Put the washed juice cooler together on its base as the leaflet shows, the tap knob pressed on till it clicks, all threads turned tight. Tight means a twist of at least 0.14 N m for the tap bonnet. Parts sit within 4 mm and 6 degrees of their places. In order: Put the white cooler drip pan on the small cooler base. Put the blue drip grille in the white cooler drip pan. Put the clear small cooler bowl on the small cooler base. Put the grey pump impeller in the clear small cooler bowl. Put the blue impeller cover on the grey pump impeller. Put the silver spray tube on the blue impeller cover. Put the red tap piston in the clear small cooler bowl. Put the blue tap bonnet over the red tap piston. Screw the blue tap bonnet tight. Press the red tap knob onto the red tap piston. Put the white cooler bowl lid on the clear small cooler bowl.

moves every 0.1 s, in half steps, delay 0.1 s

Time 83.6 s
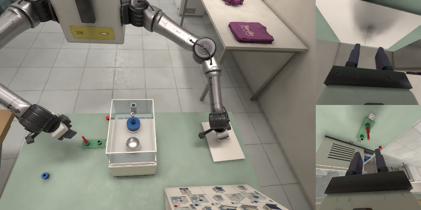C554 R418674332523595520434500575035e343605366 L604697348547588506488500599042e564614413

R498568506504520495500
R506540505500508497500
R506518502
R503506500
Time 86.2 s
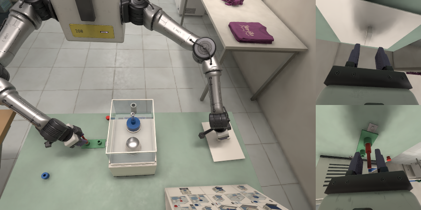C554 R422701336529594519444501583035e347624368 L604697348547588506488500599042e563613412

hold
hold
hold
hold
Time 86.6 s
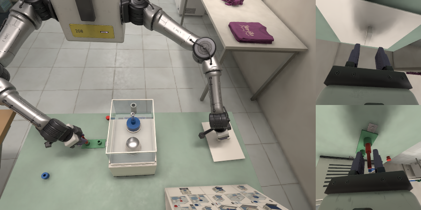C554 R422701336528594519444500583021e347624368 L604697348547588506488500599042e563613412

hold
hold
R500496500
R500476500
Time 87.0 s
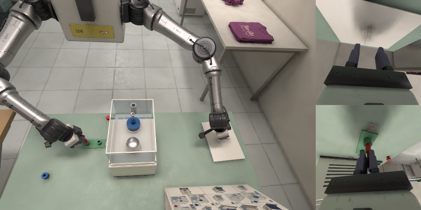C554 R422701336528594519444500583009e347624368 L604697348547588506488500599042e563613412

R502452501500502500500
R503432505500510500500e477454496
R508422515500518500500e475444495
R518414528500530500500e474436496
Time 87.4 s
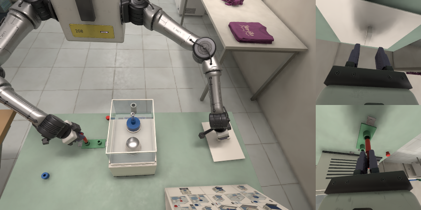C554 R422692336529594518447500585009e344618368 L604697348547588506488500599042e563613412

R527412542500540500500
R532412549500550500500
R538414551501556498500
R542416552501562498500
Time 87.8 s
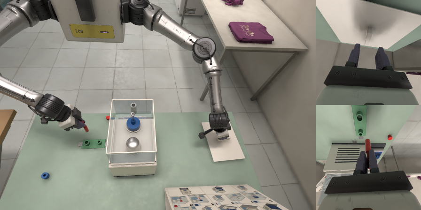C554 R427673344533594508474501596009e339604367 L604697348547588506488500599042e563613412

R547418553503566500500
R551422551503568500500e538430493
R554424551500570500500
R558426549500572500500
